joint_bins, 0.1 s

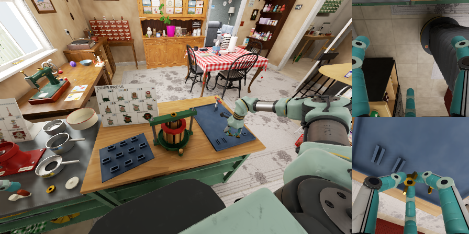R joints 87 71 -118 81 -104 69 -98, 428 -534 65, 1 -1 -100, -4 -100 1, 15, tips 0 -17 146, 13 7 145, -14 8 146. L joints 102 78 -68 132 -126 149 -70, 292 382 364, 0 0 -100, 35 -93 0, 142, tips 0 82 147, 71 -41 147, -71 -41 147. Torso joints 429. Base. Head -22 43. Camera 101 -11 672, 68 -28 -68, -37 -93 1

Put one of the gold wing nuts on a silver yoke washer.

137 126 129 138 122 140 132 1 128 128 128 128 128 128 128 128 128 128 128 128 128 128 128 128 255 128 128 128 128 128 128 128 128 128 128 128 128 128 128 128
